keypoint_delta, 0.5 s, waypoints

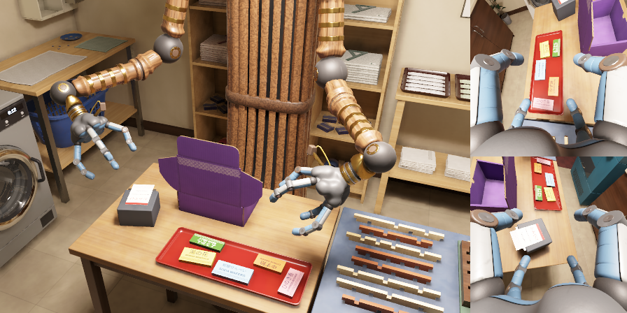R -409 802 1221, 59 63 -50, -79 35 -50, 139, tips 0 -79 179, 78 0 179, 0 79 179, -79 0 179. L 155 807 985, -76 64 8, -17 -31 94, 134, tips 0 77 179, 77 0 179, 0 -77 179, -77 0 179. Base. Camera 1026, 0 54 84, 100 0 0

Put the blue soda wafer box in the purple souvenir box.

R500500500503498503496502498t500500500i500500500m500501500r499500500 L443514486567571485484483528t500485499i484500500m500516500r516500500 B500500500
